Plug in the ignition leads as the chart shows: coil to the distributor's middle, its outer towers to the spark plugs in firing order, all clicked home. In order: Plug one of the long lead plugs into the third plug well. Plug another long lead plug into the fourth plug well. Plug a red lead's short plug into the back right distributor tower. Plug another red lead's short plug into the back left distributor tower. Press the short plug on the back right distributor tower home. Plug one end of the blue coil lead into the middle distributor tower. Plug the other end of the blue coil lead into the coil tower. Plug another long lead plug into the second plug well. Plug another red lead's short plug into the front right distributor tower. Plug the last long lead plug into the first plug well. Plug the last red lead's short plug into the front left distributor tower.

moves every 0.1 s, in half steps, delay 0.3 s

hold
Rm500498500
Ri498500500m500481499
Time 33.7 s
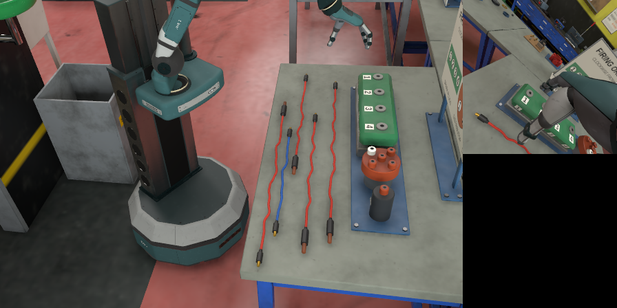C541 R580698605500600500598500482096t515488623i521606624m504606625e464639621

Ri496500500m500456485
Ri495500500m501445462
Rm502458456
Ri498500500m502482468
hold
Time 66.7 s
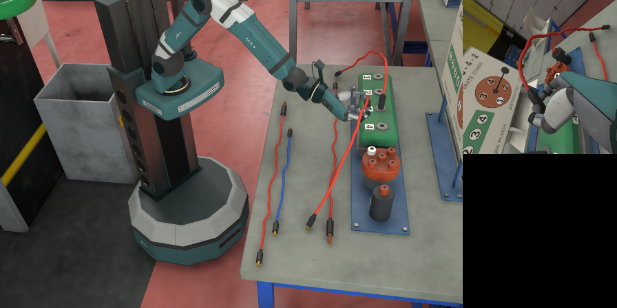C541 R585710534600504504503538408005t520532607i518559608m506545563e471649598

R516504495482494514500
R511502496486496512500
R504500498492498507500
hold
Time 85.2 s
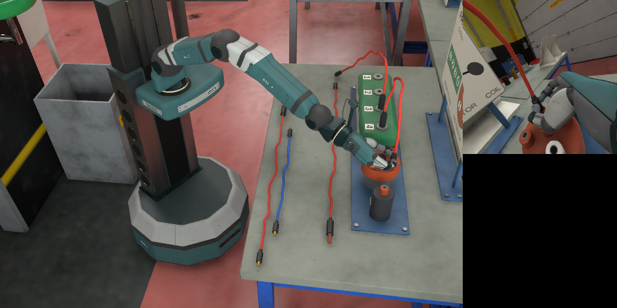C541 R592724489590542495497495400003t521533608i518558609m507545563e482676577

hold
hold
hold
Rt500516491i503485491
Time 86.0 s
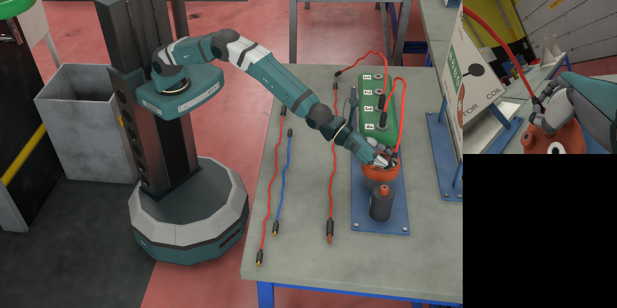C541 R592723489591542495497495400003t519533608i519557609m507545563e482676577

Rt499492500i499509499m500499505
Rt498497499i499506499m500500506
Rt498500499m500500506
R493500500m500500506
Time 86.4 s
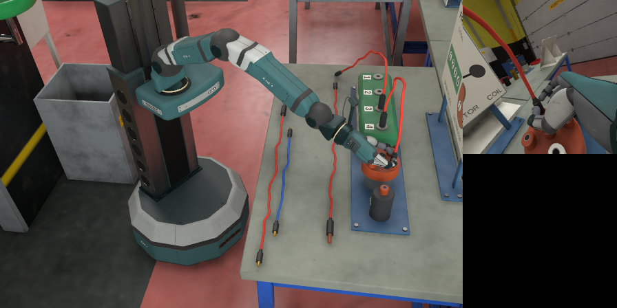C541 R592722489591542495497494400013t519526608i518565608m507544565e482676577

R473492502500502500500m500499505
R455486504500504500500
R449484504500504500500
R459488504500504500500
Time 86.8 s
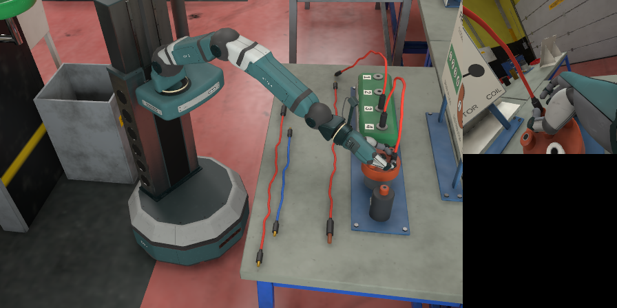C541 R591722489590542495497495400015t517526607i517567607m507544572e482676577

R478492503
hold
hold
R500490517495496506500
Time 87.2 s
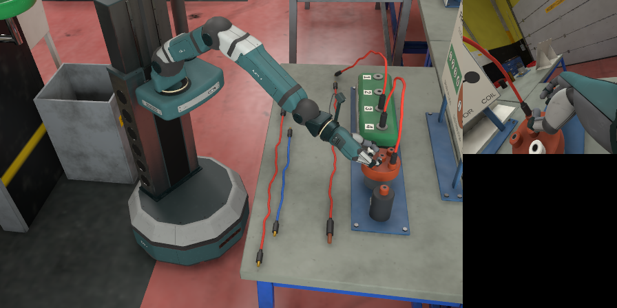C541 R581719490591542492494494400014t517526607i517567607m507543574e477667579

R500476540490492513500
R499464562487486518500
R501458576482482521500
R502456581480480523500
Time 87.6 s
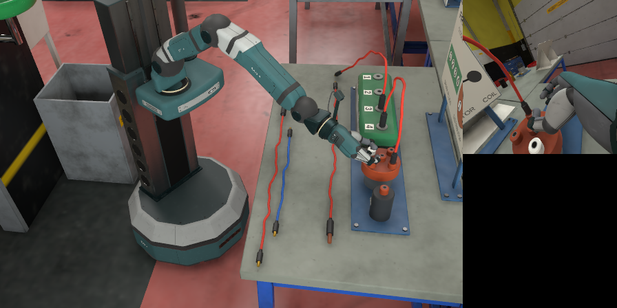C541 R581718492589544493496492400014t517526607i517567607m507543574e476665580

R501458586479480524500
R502466587479478524500
R502472587478478523500
R504478585479478522500
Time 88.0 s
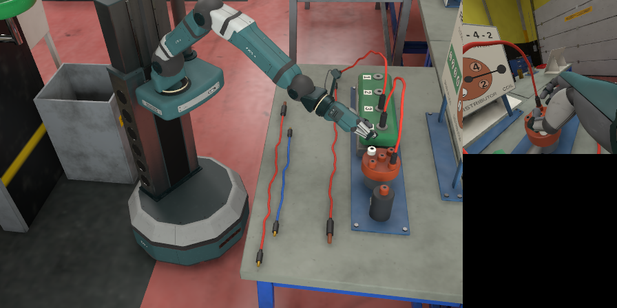C541 R580710508582556497510479403014t517526607i517567608m507543574e471655588

R504484585479478522500
R504488585479476522500
R504492585480476520500
R502496584478476519500
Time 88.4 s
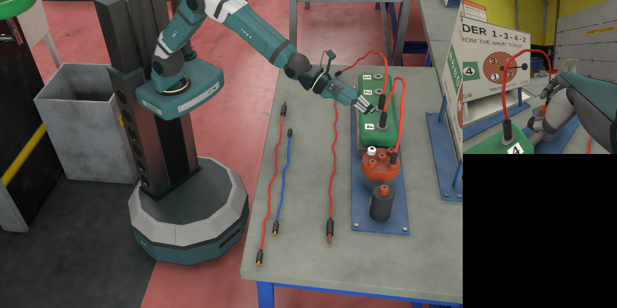C541 R580704528571570498532466412014t517526607i517567608m507543574e465645599

R502500584478476519500
R502504584478476519500
R503506582480476517500
R503508582478474516500
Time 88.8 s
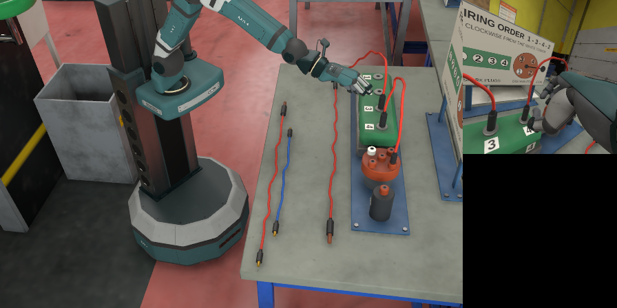C541 R579704545561579497551458425014t517526607i517567608m507543574e461641607

R502512584478474516500
R502514581476474515500
R500516580476474515500
R500518580478474513500
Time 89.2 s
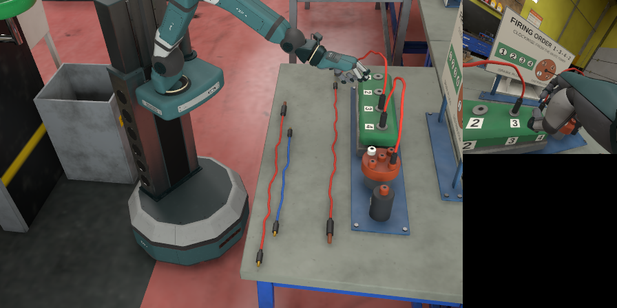C541 R579705559553585494566455441014t517526607i517567608m507543574e459638611

R502520581478474513500t500499500i500501500
R502520581478474513500
R500522580479472512500
R498524579477472510500
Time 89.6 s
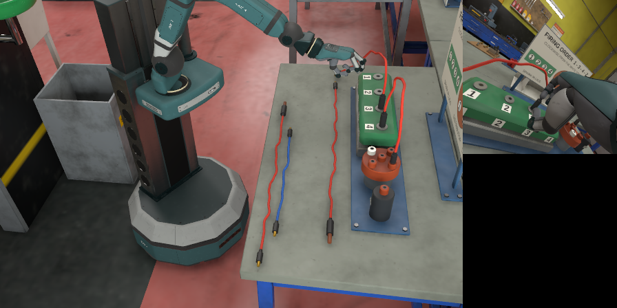C541 R579710577545589488582454466014t517526607i517568608m507543574e456636617

R501524578477472510500
R500524577477472510500
R498524579477472508500
R498524579477472508500
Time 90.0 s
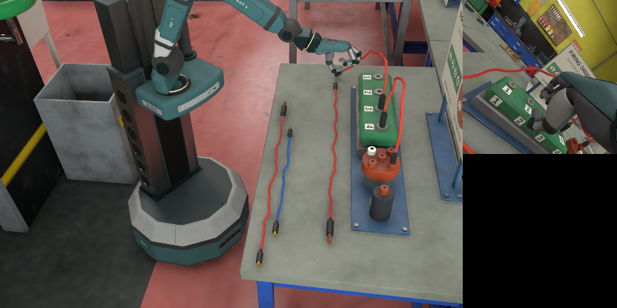C541 R578714591541589481589456487015t517526607i517568608m507543574e456636619

R500526577477472508500
R498526576478472506500
R498524576478472506500
R497524578476472505500
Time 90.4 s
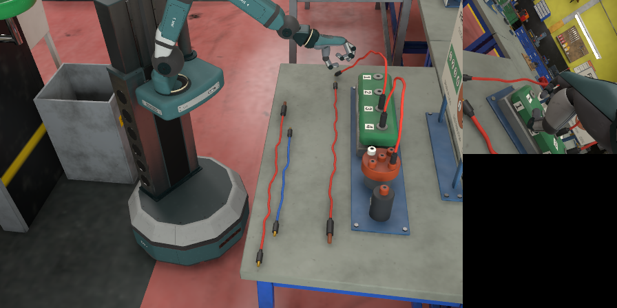C541 R578720608540587473591463516015t517525607i517568608m507543574e457636623

R498526576476470505500t500499500i500501500
R498526576478472503500
R496526575478472503500
R499530572478472503500
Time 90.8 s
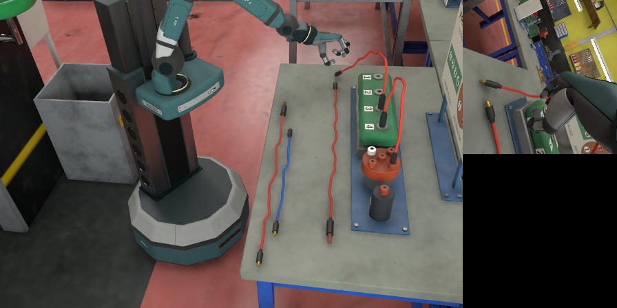C541 R577724621543584468588470538015t517525607i517568608m507543574e458636626

R502534564479474502500
R511536538487484500500
R516534512494494501500
R513520500
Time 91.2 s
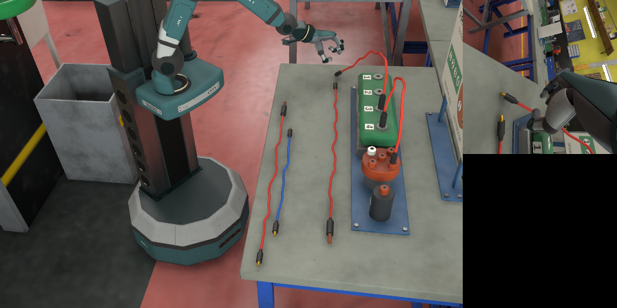C541 R578731637549579463577481561016t517525607i517569608m507543574e462638630

hold
R497500500500500500500
hold
R500504500
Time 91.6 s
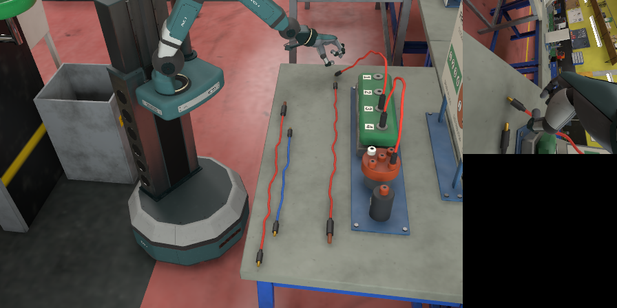C541 R580736638550578462575483564016t517525607i517569608m507543574e467640631

R506522499501502498500
R511542496502502497500
R513550492502504497500
R514546491
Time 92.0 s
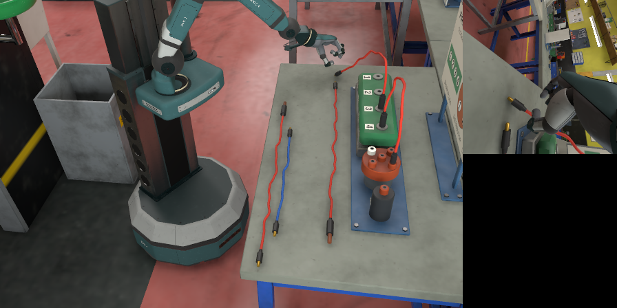C541 R580736638550578462575483564016t517525607i517569608m507543574e467641631

R516536489
R514526488500502500500
R508512493
hold
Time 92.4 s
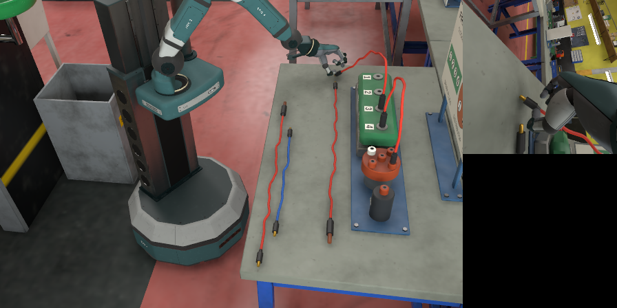C541 R583746637550578462576481562016t517525607i517569608m507543574e474645631

R500500500
Rt500505500i500495500
hold
Ri500495500
Ri500495500
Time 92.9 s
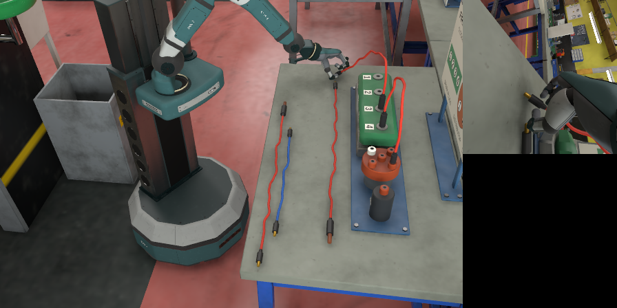C541 R584749636550578461577481561016t517525607i517569608m507543574e477647631

Rt500501500i500495500
Rt500502500i500495500
Rt500503500i500495500
Rt500504500i500495500
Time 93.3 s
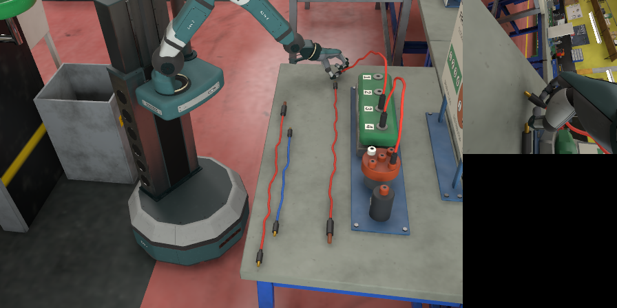C541 R584749635550578461577481561009t517530607i518564608m507543574e477647631

Rt501502498i501497498
Rt501511494i502489493m500500498
Rt502518489i504483488m500500497
Rt502520488i504482487m500500497
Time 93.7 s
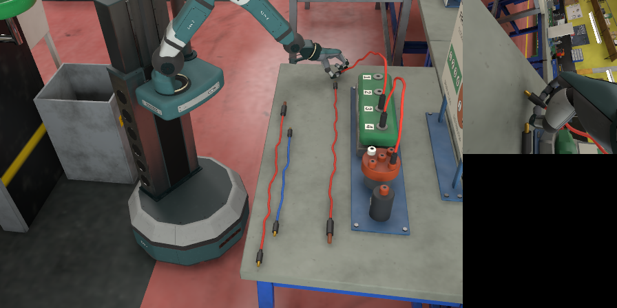C541 R584749635550578461577481561004t517532607i518559609m507543574e477647631

Rt503521488i504481488m500500497
Rm500500497
Rt503519490m500500497
Rt503519489m500500497
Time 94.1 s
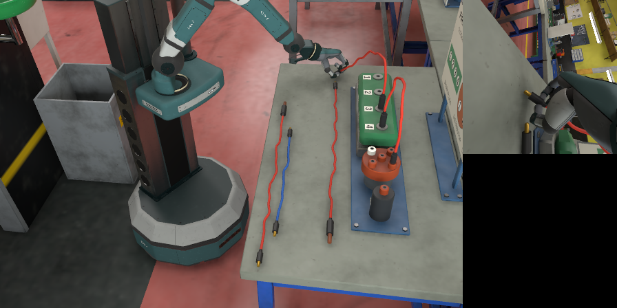C541 R584749635550578461577481561001t517534605i519557606m507543571e477647631

hold
R499496502m500500497
R492476504
R486454502
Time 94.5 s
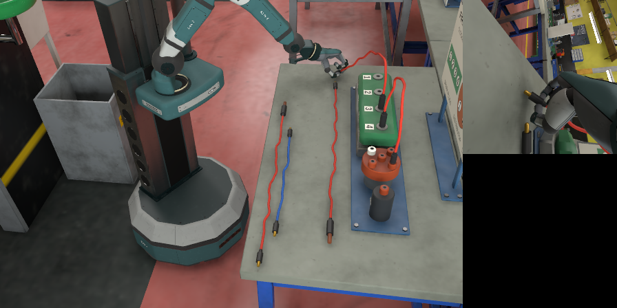C541 R584749635550578461577481561001t517535605i519557607m507543567e477647631

R478434486497500498500m500501498
R475426464494502495500
R473426440492506494500
R472430424490508493500
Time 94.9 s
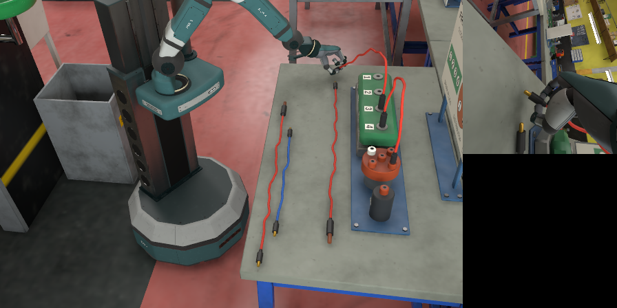C541 R583744636550578462577481561000t517535605i519557607m507543565e473645631

R471432416488508493500
R470432413486510495500
R472432411486510495500
R472432411486512495500
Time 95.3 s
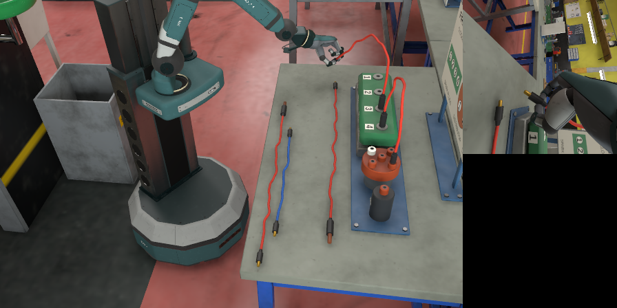C541 R577729625552573456578481560001t517535605i519557607m507544563e461638628

R472432411486512495500
R472432411485512494500
R473434410485512494500
R474436408485512496500
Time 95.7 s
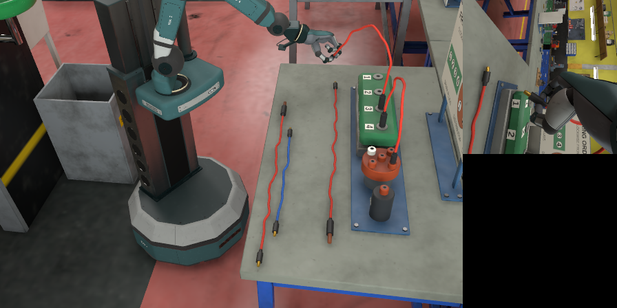C541 R571714607552566445581483556001t517535605i519557607m507544563e449633625

R477438408485514496500
R479440404485514496500
R483446400482514497500
R486452395482514497500
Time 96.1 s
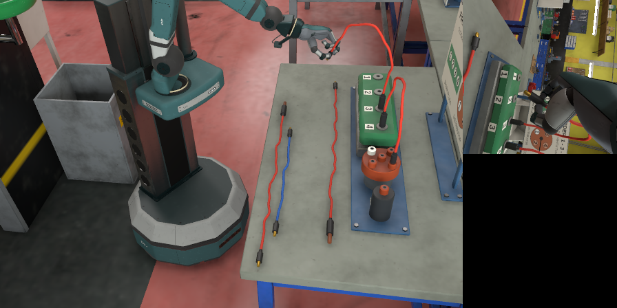C541 R566700589549558435585485551001t517535605i519557607m507544563e440631624

R493462392482514497500
R500472390481514498500
R512488387481512498500
R521506388481512498500
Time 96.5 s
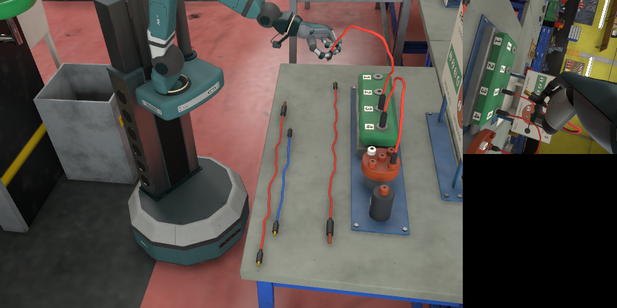C541 R562688569544549424589489544001t517535605i519557607m507544563e437631623

R532526394483510500500
R542542401486508499500
R550554413486506499500
R554564421487504500500
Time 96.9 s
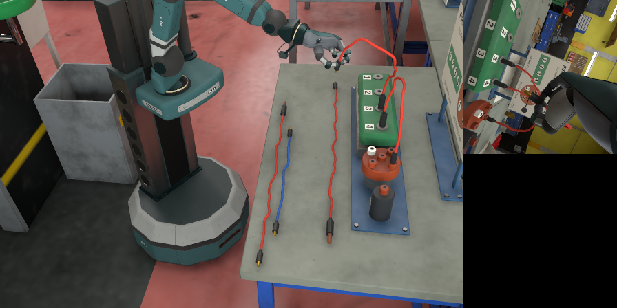C541 R564684546537538415593493537001t517535605i519557607m507544563e445633617

R556568425487502500500
R556570425488502499500
R556566429490502500500
R555560434490502500500
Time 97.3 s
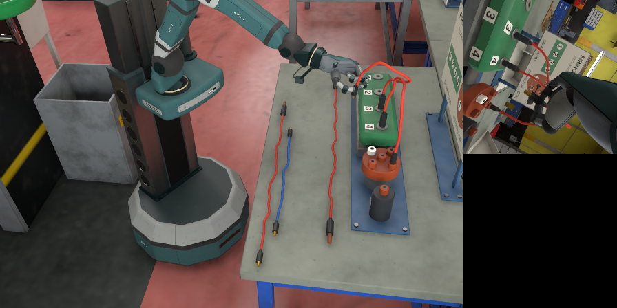C541 R574694527533529410594497534001t517535605i519557607m507544563e461641606

R550552437493502500500
R546544445496502499500
R539532454
R531522466498502499500
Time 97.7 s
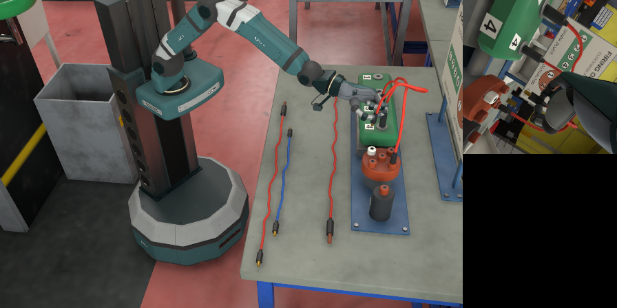C541 R586707511531523408595500532001t517535606i519557607m507544563e476655594

R519512482
R506506495500500500500
hold
hold
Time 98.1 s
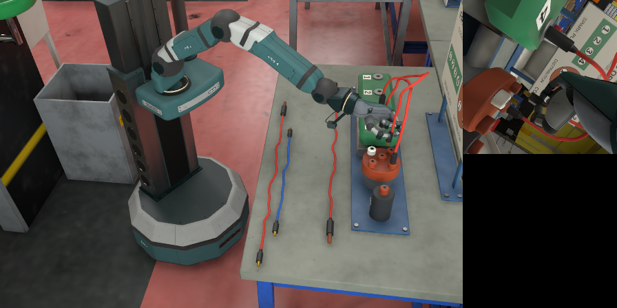C541 R593714501529521407595500530001t517535606i519557607m507544563e483667587

hold
hold
hold
R501506496500500503500
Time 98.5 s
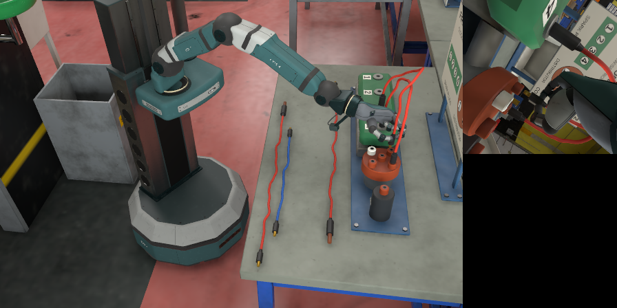C541 R594715500529521407595500530001t517534606i519557607m507544563e484668587

R500512493499500504500
R500514493
R500510497
R498514499t504520487m500501499
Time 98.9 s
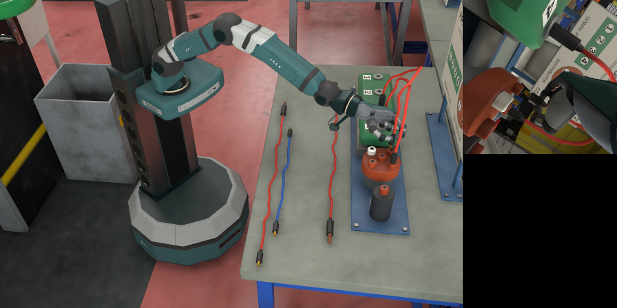C541 R594715500529521407595501530001t517534606i519557607m507544563e484669587

R498516499
hold
hold
R500506497
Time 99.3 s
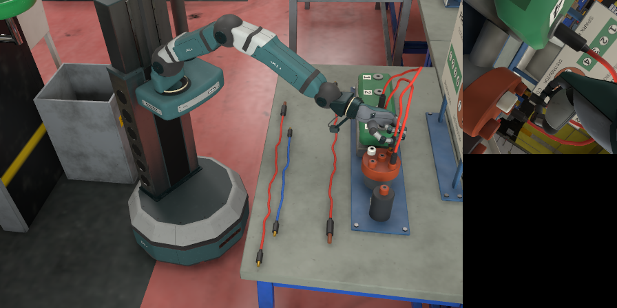C541 R594716499529520406595502530001t517535606i519557607m507545563e485670586

R500498497
R501502496
R499508494
R498512496
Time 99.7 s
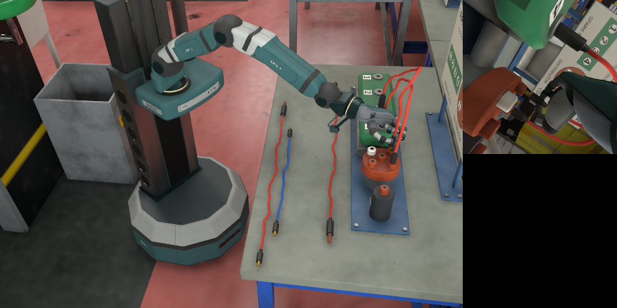C541 R594716499529521407595502530001t517535606i519557607m507545562e485670586

R498516499
R498516499
hold
R500516497500500503500
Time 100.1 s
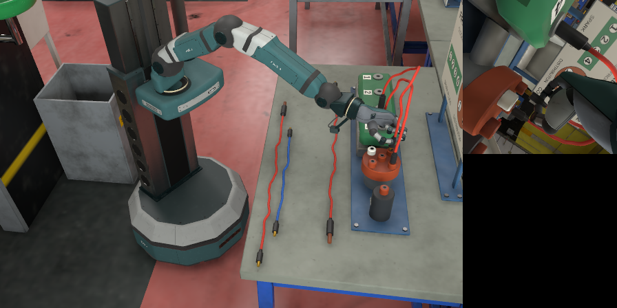C541 R594716499529521406595502530001t518535606i519557607m507545562e485670586

hold
hold
hold
hold
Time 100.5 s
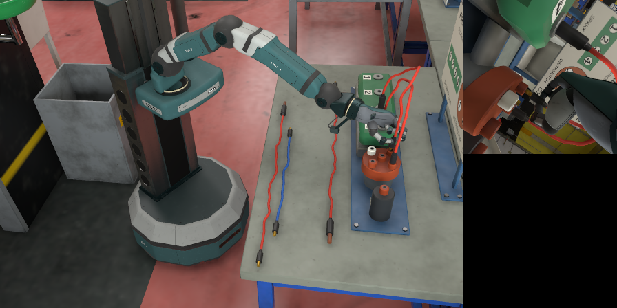C541 R595716498529521406595502530001t517535605i519557607m507545562e485670586

R498506499
R498498499
R500500497
R499506494
R499512494
R500512497
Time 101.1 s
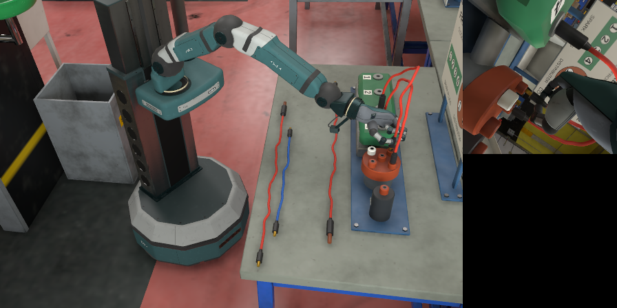C541 R594716498528521407595502530001t518535605i519557607m507545562e485670586

R500510500500500500500
hold
hold
R498516503
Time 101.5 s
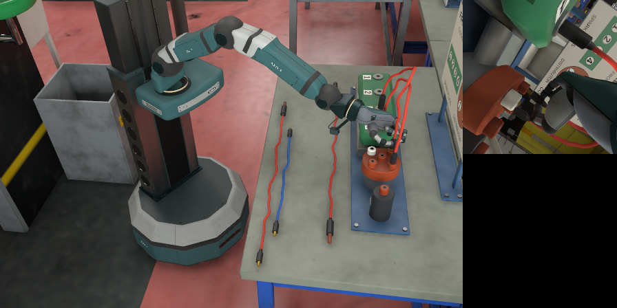C541 R594717498528521406596502529001t519535605i519557607m507545562e485671585

R498522506
R499528504
R499534502
hold
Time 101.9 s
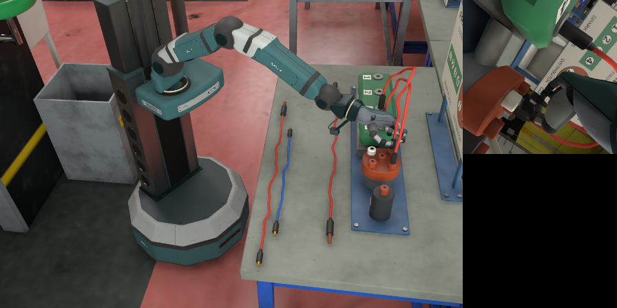C541 R594718498528521406596502529001t519535605i519557607m507545562e485671585

hold
R498522499
hold
Rt503518489
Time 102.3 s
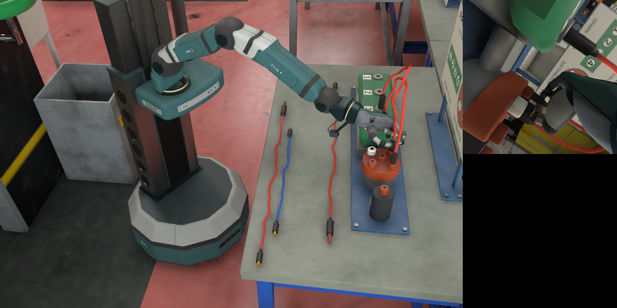C541 R594720499529520406596501530001t517536605i519557607m507545562e486671585

R500514500
R500504500
R500498500
R500492500
R499492502
R499492502
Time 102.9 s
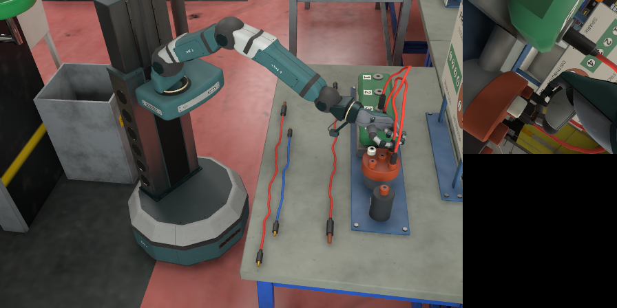C541 R594720499529521407595502530001t517536605i519557607m507545562e485671585

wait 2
Rt501510495i502489494
R499494502500500500500t499500500i500499500
Rt500498500i500502500
R500494500t499496500i499503500
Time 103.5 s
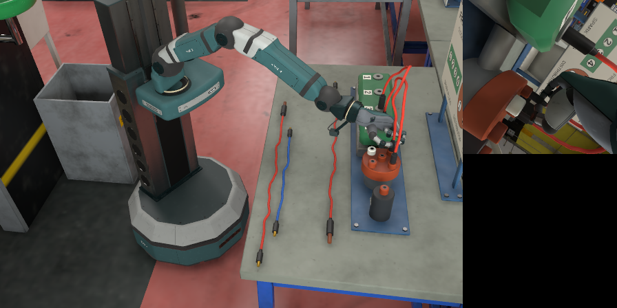C541 R594719499529521406595502530001t518536605i519557607m507545562e485671586

Rt499492501i499509499m500499503
Rm500499506
Ri499506500
Rt500499500m500500506
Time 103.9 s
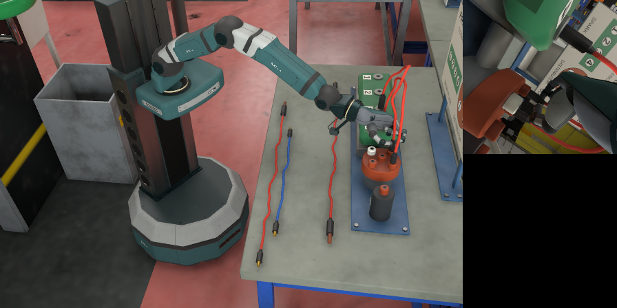C541 R594718499529520406595502530004t518533605i519559608m507545562e485670586

R496498512m500500506
R489492532500498500500
R486480542500496500500m499500504
R487472538
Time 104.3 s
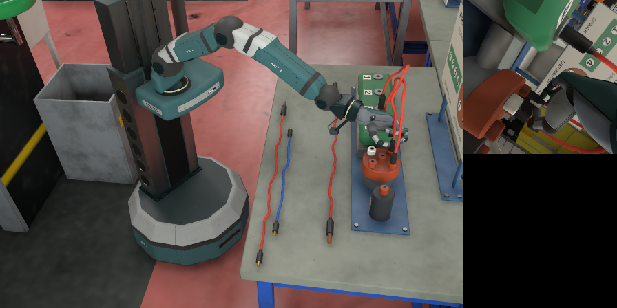C541 R594718499529521406595502530014t517527607i517567607m507544569e485670586

R492476524500498500500
R497488510
R500498503
hold
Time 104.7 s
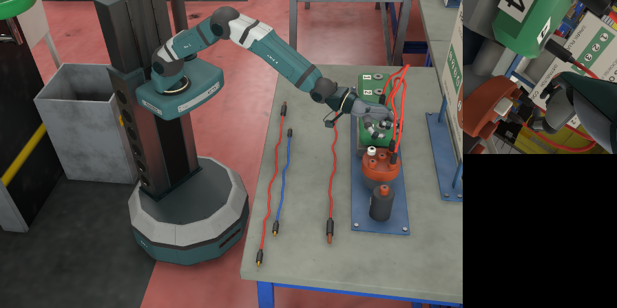C541 R592715506531521407595502532014t518527606i517568607m506544574e482664590

hold
R491496498508502496500
R482492497516506492500
R474488498523508490500
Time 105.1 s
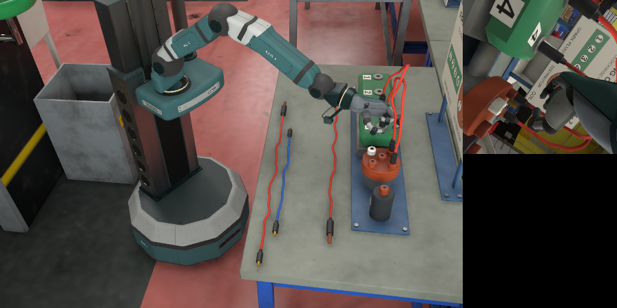C541 R592713507531521407595502532014t518527606i517568607m506544574e481662591

R470490497528510486500
R465486496532512484500
R464488495532512484500
R464486495532514484500
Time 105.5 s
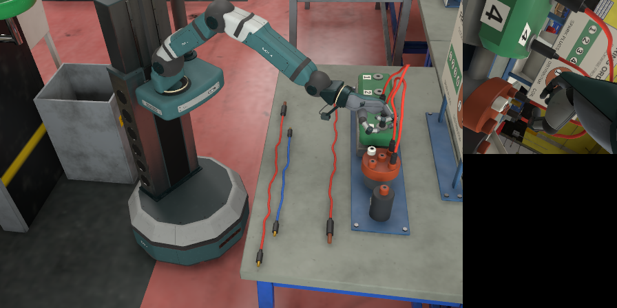C541 R587712507528532410596490527014t518527606i517568607m506544574e478658591

R465488494532514484500
R465488494532514484500
R468488493530514483500
R469488492530514483500
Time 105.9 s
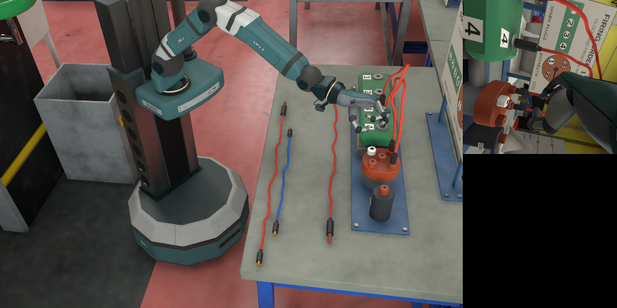C541 R580710507526548416596476515014t518527606i517568607m506544574e474654592

R470490493530514483500
R473492492532516481500
R474492491532516481500
R476494492529516482500
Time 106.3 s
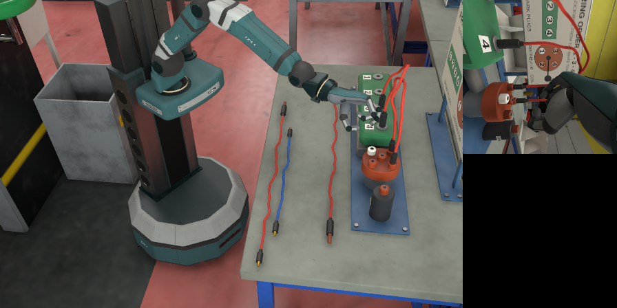C541 R574708506524563426593462499014t518527606i517568607m506544574e469651593

R477494490529516482500
R480496490529516482500
R483496490529516482500
R486496489529516482500
